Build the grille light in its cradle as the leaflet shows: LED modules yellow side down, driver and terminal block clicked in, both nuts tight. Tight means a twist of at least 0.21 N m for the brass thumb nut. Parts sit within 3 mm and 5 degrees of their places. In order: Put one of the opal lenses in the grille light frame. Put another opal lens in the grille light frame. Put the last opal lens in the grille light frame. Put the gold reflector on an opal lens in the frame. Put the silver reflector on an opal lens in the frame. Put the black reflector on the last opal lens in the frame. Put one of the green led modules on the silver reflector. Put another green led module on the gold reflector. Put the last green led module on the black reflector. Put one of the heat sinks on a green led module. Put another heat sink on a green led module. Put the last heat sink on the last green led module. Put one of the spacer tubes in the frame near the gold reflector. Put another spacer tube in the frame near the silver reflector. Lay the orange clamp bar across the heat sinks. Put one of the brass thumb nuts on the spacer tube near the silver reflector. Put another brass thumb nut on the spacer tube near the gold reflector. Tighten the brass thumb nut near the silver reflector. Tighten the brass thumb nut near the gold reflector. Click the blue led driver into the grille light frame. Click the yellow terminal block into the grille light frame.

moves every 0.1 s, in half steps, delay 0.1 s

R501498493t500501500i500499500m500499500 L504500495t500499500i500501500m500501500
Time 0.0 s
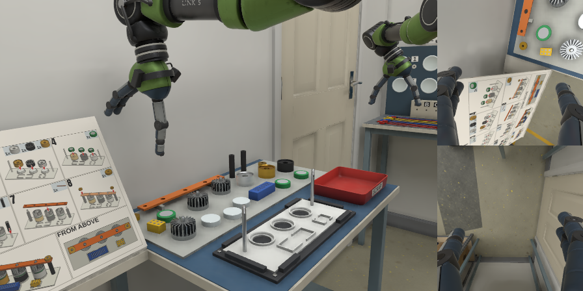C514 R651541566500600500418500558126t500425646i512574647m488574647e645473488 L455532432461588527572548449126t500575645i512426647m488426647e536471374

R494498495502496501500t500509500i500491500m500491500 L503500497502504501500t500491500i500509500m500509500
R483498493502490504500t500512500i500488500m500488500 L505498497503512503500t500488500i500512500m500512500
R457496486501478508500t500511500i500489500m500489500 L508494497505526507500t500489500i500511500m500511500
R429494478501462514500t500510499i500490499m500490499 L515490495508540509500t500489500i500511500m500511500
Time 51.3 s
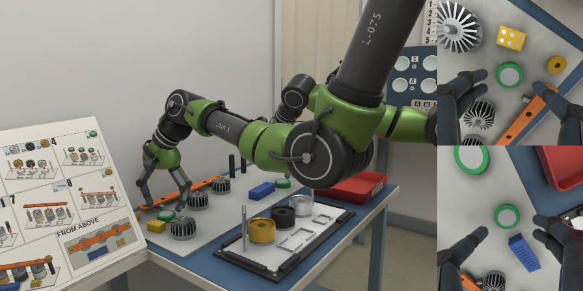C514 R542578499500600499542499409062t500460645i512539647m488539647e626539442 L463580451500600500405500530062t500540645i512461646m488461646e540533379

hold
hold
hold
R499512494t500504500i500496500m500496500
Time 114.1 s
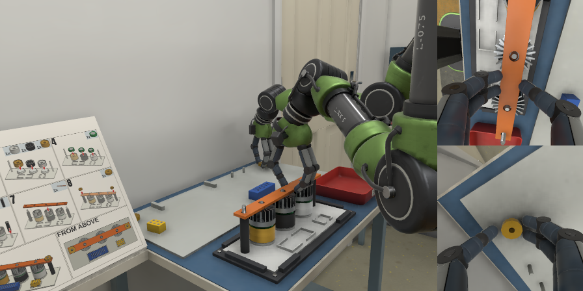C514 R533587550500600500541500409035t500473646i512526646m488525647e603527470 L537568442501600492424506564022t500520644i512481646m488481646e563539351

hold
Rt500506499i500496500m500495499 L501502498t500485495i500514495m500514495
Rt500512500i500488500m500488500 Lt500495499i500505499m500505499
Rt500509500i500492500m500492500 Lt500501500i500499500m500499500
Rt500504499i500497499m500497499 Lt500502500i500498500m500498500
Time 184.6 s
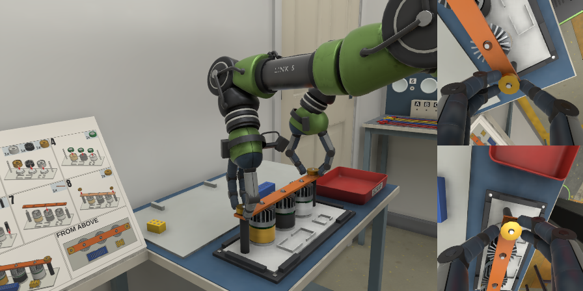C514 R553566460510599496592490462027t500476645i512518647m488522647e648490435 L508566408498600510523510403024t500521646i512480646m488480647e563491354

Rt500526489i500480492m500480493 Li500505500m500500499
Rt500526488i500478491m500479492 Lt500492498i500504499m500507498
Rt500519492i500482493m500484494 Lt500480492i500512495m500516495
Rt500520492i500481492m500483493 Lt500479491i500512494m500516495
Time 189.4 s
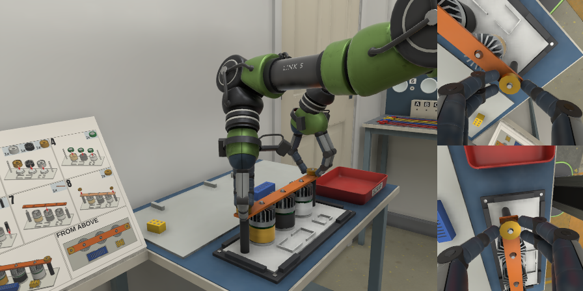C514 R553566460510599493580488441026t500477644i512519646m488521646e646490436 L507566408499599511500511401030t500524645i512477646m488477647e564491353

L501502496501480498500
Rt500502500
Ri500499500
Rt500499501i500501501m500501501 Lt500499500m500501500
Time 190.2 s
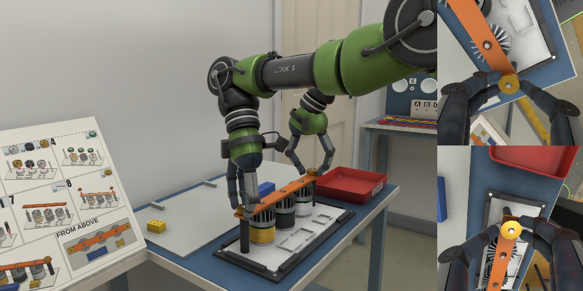C514 R553566460510599495592489461027t500476646i512521646m488519647e648490435 L508566408498599510523511403024t500521646i512480647m488480647e563491354

Rt500514495i500489497m500489496 Lt500493498i500505499m500506498
Rt500526489i500480493m500480492 Lt500481492i500514495m500516494
Rt500531484i500475489m500474488 Lt500471485i500521490m500523490
R500500497t500523489i500481492m500480491 Lt500478490i500517493m500518493
R502500497500524500500t500520491i500483493m500482492 L500500497500510500500t500477489i500519492m500520492
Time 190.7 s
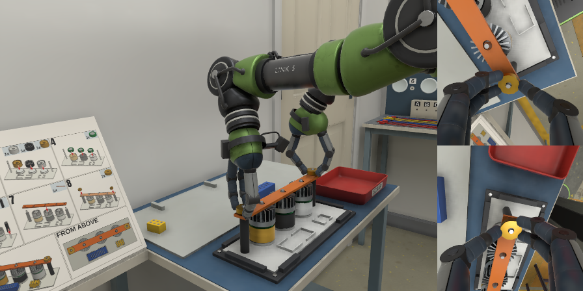C514 R553566460510599495592489461018t500481644i512517646m488517646e648490435 L508566408498599510523510403019t500518645i512482646m488482646e563491354

R502500497500562500500i500482493m500481492 L500500497500526500500t500474487i500521491m500522491
R504500498501596498500t500521491 L500500497500540500500t500470484i500524489m500526489
R504500498503618500500t500522491i500481493m500480492 L500500497500548500500
R503500500503612500500t500523490i500481492 L500500497500552500500
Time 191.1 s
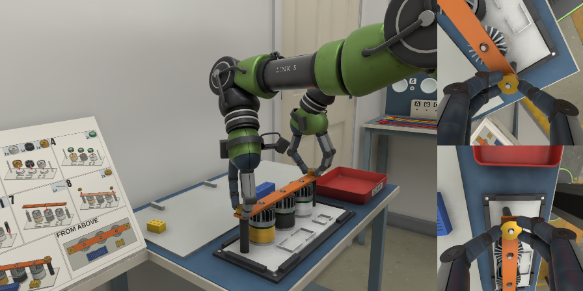C514 R553566460508599492576489436018t500481644i512517646m488517646e646490436 L507566408499599510511510401019t500518644i512483646m488482646e564491354

R501500498502574501500i500481492m500479491 L500500497500554500500i500525489
R501500498502534501500t500524489i500480492 L500500497502554501500
Rt500527487i500478490m500476489 L500500497502554501500
R500500497t500528485i500476489m500475488 L500500497500554500500
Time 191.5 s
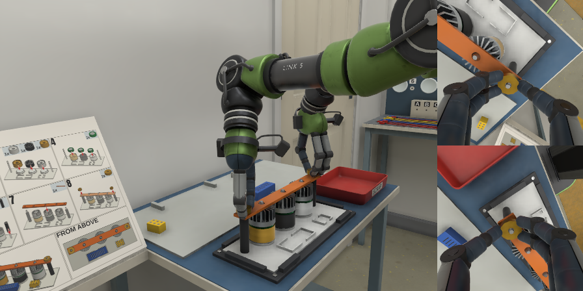C514 R553566461503599490535489407018t500481644i512516646m488516646e643490437 L507566408503599510479510403018t500518644i512483646m488482646e565490352

L500500497499554502500
L500500497499546502500
L500500497502530501500
hold
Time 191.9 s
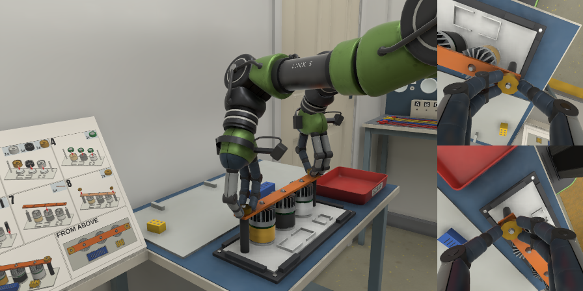C514 R553566461503599490535489407018t500482643i512517646m488516646e643490437 L507566408505599508450510414018t500518644i512483646m488482646e567490349

hold
L502500497500502500500
hold
hold
R501498496500526500500 L501500496500514500500
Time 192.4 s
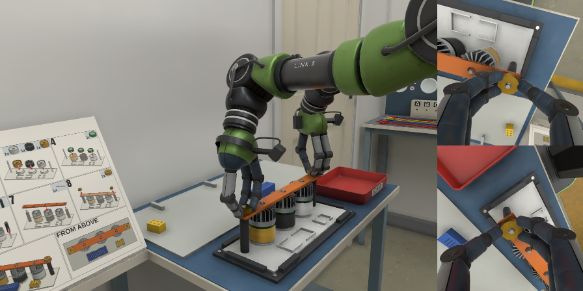C514 R553566461504599490535489407018t500482643i512517646m488516646e643490437 L507566408506599509445510417019t500518644i512483646m488482646e567490349

R502500497500554500500 L500500497500528500500
R502500497500592500500 L500500497500536500500
R503500495501610498500 L500500497500536500500
R503498495501588498500 L500500497502526501500
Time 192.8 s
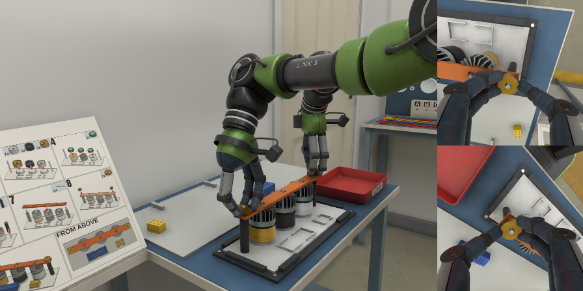C514 R553566461499599489499489401018t500482644i512517646m488516646e640490438 L507566408508599507434510426019t500518644i512482646m488482646e568490348

R501498496501548498500
hold
hold
hold
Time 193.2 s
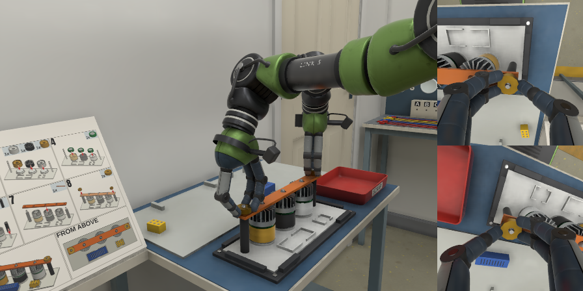C514 R553566461497599490470489405018t500482644i512516646m488516646e636491438 L507566408508599507428511431019t500518644i512482646m488482646e569490347

R501500496500514500500
R501500496500528500500
R501498496500544500500
R501498496500552500500t500527486i500476488
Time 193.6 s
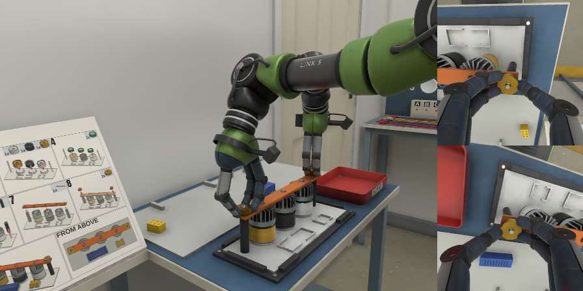C514 R553566461496599490460489409018t500482644i512516646m488516646e635491438 L507566408508599507428511431019t500518644i512482646m488482646e569490347

R502498494500558500500
R502498494501560498500
R502498494501560498500
R501498496501556498500
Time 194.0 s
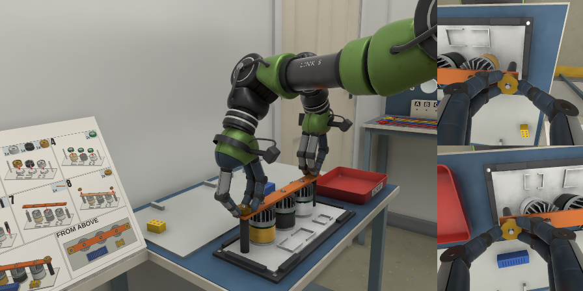C514 R554566461493599492432489428017t500482644i512516645m488516646e632491439 L507566408508599507428511431019t500518644i512482646m488482646e569490347

R501498496500538500500
R501498496500520500500 Lt500471485i500526488m500527488
hold
hold
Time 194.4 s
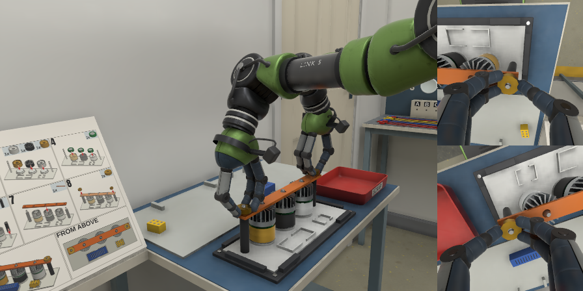C514 R554566460491599494418490443017t500482644i512516645m488516646e629490439 L507566408508599507428511431019t500518644i512482646m488482646e569490347

hold
R501498496500514500500
R501498496500526500500
R501498496500536500500
R501498496500536500500
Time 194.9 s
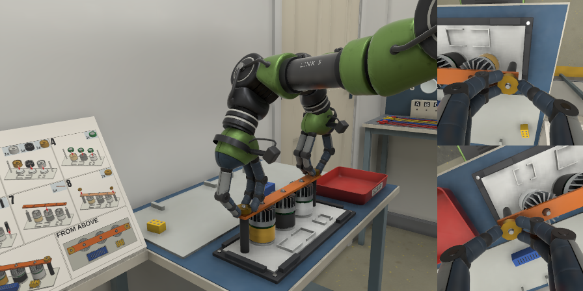C514 R554566460491599495415490449017t500482644i512516645m488516646e629490439 L507566408508599507428511431019t500518644i512482646m488482646e569490347

R501498496500526500500
hold
hold
hold
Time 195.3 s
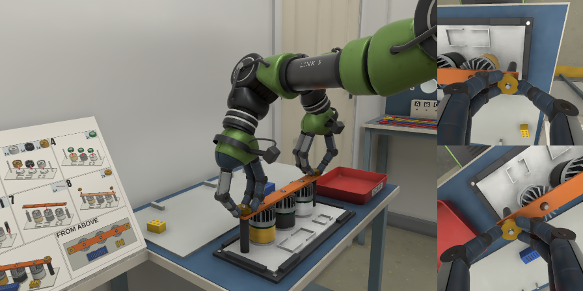C514 R554566460490599496408490462017t500482644i512515645m488516646e628490439 L507566408508599507428511431019t500518644i512482646m488482646e569490347

hold
hold
R500498497
R500496497
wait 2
Rt500521491i500482492m500480492 Lt500478490i500520491m500521491
Rt500507498i500494498m500493498 Lt500492498i500507498m500507498
Rt500499500i500501500m500501500 Lt500501500i500499500m500499500
Rt500498500i500502500m500502500 Lt500502500i500498500m500498500
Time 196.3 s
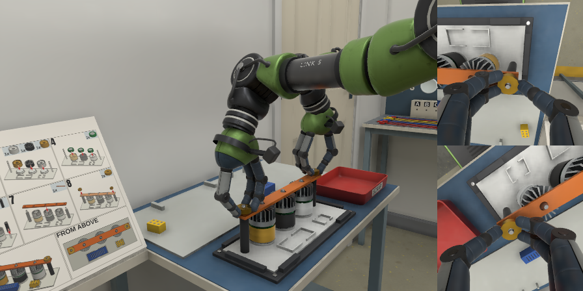C514 R554566460490599496408490463018t500481644i512516646m488517647e628490439 L507566408508599507428511431020t500518645i512482646m488482647e569490347

R500498497t500497500i500503500m500503500 Lt500503500i500497500m500497500
Rt500497499i500504499m500503499 L502502497500502500500t500503500i500497500m500496500
Rt500495500i500507500m500506499 Lt500506500i500494500m500495500
Rt500495501i500507501m500506500 Lt500504500i500496500
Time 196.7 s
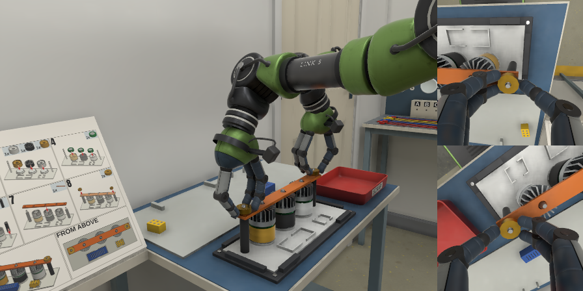C514 R553565460490599496408490463025t500477644i512519646m488520647e628490439 L507566408508599507428510432027t500522645i512478647m488478647e569490347

Rt500498501i500505501 L501502496
Rt500499501
Lt500501501
hold
hold
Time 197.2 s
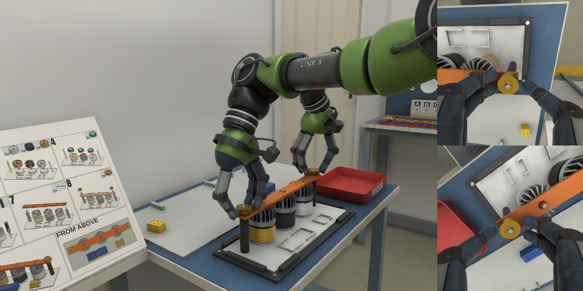C514 R554565460490599496407490464036t500473645i512526646m488526646e628490439 L507566408508599507427510432036t500527646i512474647m488474647e569490347

hold
hold
R501502496
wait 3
Rt500491500i500509500m500509500 Lt500508500i500492500m500492500
Rt500483500i500517500m500518500 Lt500509500i500491500m500491500
Rt500476500i500524500m500525500
Rt500473500i500527500m500527500
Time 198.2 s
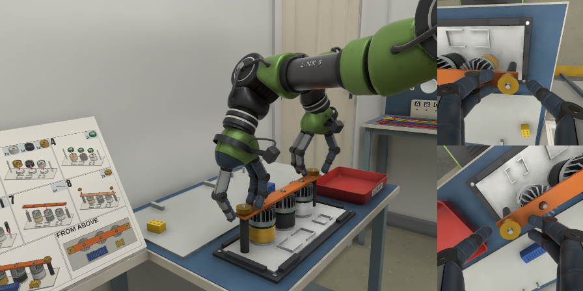C514 R554566460490599496407490464057t500462645i512536647m488536647e628490439 L507566408508599507427510432049t500534646i512468647m488468647e569490347

Rt500479500i500521500m500521500
hold
hold
hold
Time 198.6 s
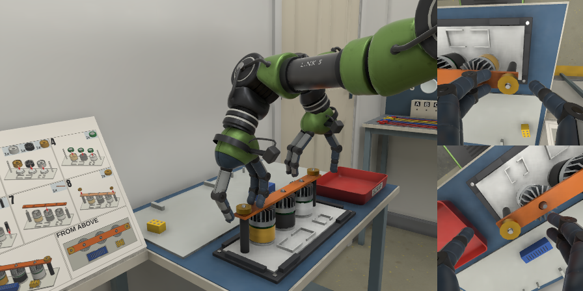C514 R554566460490599496407490464106t500438646i512560647m488561647e628490439 L507566408508599507427510432053t500536646i512466647m488466647e569490347

R501494498 L500494497
R502484497500498503500 L501482498
R487482508502496504500 L487474505500504500500
R462492529505492503500 L461474521499512502500
R436508548508484503500 L435484537497528505500
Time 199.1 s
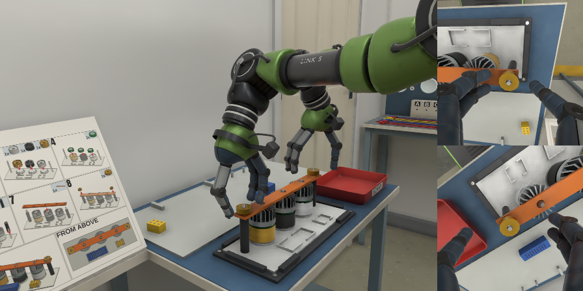C514 R553563461489599496408489462107t500437646i512561647m488561647e628490439 L507563409508599507427510433053t500536646i512466647m488465647e569490347

R424524559513472502500 L418502550493546510500
R421532559519464501500 L413518554490562510500
R424536559520458502500 L414526552489570512500
R426540556522456503500 L415528550487574511500
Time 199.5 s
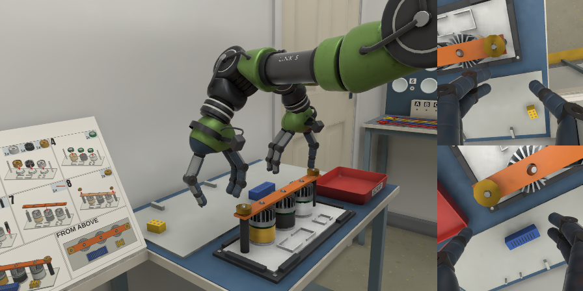C514 R541567471488599501414490449107t500437646i512561647m488561647e616489442 L494563416505600502413505452053t500536646i512466647m488465647e562491355

R430544553522456503500 L418532550487574511500
R442544544520460502500 L417534551487574508500
R461538531516470502500 L417536551485574507500
R480526515510482503500 L418538550485574504500
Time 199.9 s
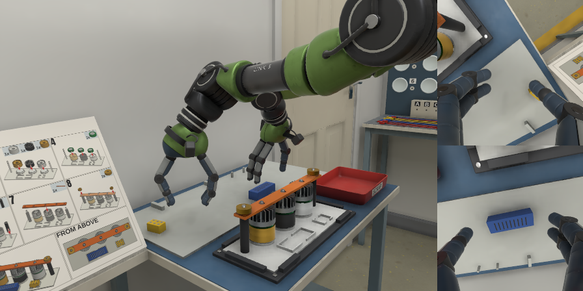C514 R528574481486598510431497428107t500437646i512561647m488561647e604485444 L478568426499600492400498495053t500536646i512466647m488465647e553490365

R493514503506492502500 L419542548483572503500
R500504497 L433540539484562501500
L455534525489546502500
L477524511494530501500
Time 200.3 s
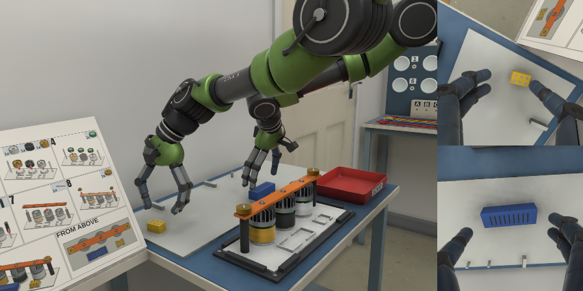C514 R525578483484598513437500423107t500437646i512561647m488561647e601484445 L463575435492598483407499537053t500536646i512466647m488465647e541485377

hold
hold
hold
hold
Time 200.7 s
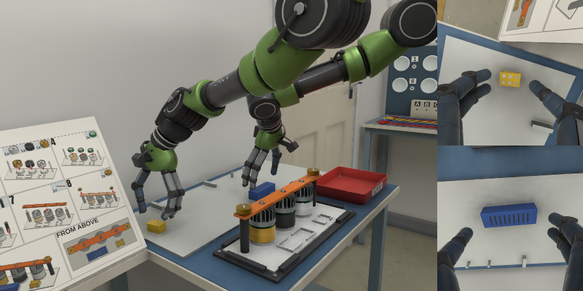C514 R525578483484598513437500423107t500437646i512561647m488561647e601484445 L460578436490598481413500549053t500536646i512466647m488465647e537483381

hold
R502514497t500501500
R504528498t500510501i500493501m500493501
R504536498t500503500i500497500m500498500
